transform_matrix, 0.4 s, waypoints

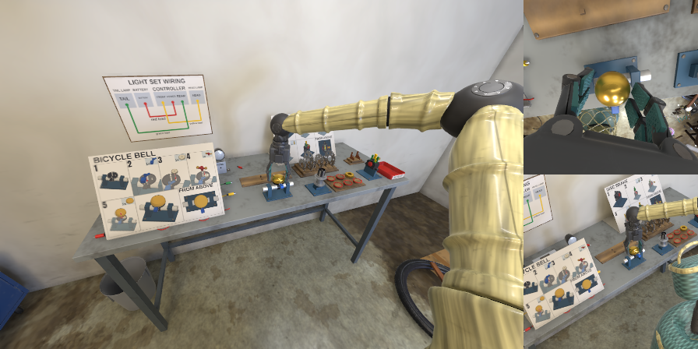R 764 -213 108, 0 1 -100, -34 -94 -1, 65. Camera 138 -18 542, 82 -16 -55, -19 -98 0
matrix: 0.939 -0.344 0.002 0.764 -0.344 -0.939 0.007 -0.213 0.000 -0.007 -1.000 0.108; gripper: 0.065

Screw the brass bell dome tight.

matrix: 0.754 -0.657 0.004 0.763 -0.657 -0.754 0.003 -0.213 0.001 -0.005 -1.000 0.108; gripper: 0.050
